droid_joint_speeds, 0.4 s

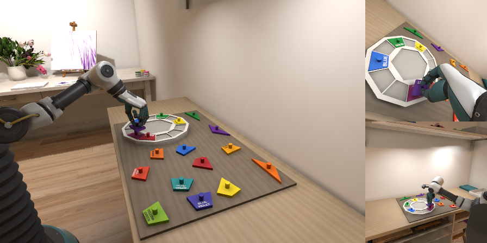R joints 15 14 96 -8 -84 40, 491 -375 82, -5 4 -100, 75 -66 -6, 5, tips 14 37 124, 24 56 126, 6 57 125, -10 40 64, -21 39 58. Torso joints 357. Base. Camera -28 -959 407, 75 53 -39, 56 -83 -3

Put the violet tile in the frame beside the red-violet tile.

[0.17, -0.40, -0.27, -0.57, -0.14, 0.39, 1.00, 0.000, 0.000, 0.000, 0.000, 0.000, 0.000, 0.000, 0.000, 0.000, 0.000, 0.000, 0.000, 0.000, 0.000, 0.000, 0.000, 0.000, 0.000, 0.000]
